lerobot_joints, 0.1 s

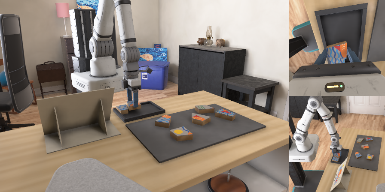R joints 5 26 142 1 12 -83, 385 -29 826, 0 0 -100, 97 -23 0, 64. Torso joints 490. Base. Camera 1161 -562 1179, -75 58 -33, 62 78 -3
{"j1.pos": 5.2, "j2.pos": 26.2, "j3.pos": 141.5, "j4.pos": 0.9, "j5.pos": 12.0, "j6.pos": -82.8, "grip.pos": 59, "t1.pos": 490.5, "forward.pos": 0.0, "left.pos": 0.0, "turn_left.pos": 0.0}

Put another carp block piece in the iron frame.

{"j1.pos": 5.3, "j2.pos": 27.1, "j3.pos": 141.7, "j4.pos": 1.0, "j5.pos": 11.1, "j6.pos": -82.9, "grip.pos": 55, "t1.pos": 490.5, "forward.pos": 0.1, "left.pos": 0.0, "turn_left.pos": 0.0}
